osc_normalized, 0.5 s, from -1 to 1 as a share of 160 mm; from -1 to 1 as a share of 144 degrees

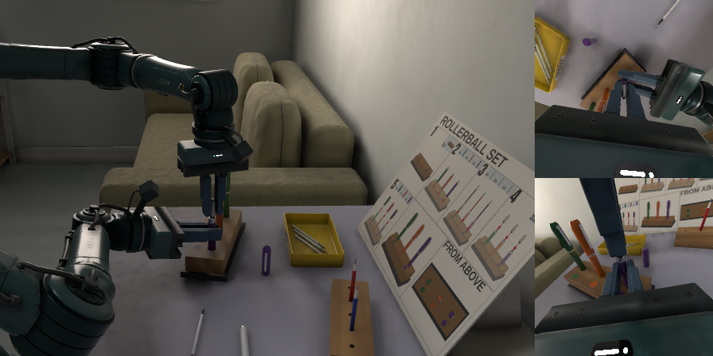R 511 50 78, 96 19 -19, 20 -98 2, 13. L 510 49 127, 0 1 -100, -99 -16 0, 11. Base. Camera 373 -798 548, 24 89 -39, 97 -25 5

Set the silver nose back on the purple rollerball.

[0.000, 0.000, 0.000, 0.000, 0.000, 0.000, 0.99, 0.004, 0.006, -0.016, 0.000, 0.004, -0.364, 1.00, 0.000, 0.000, 0.000]
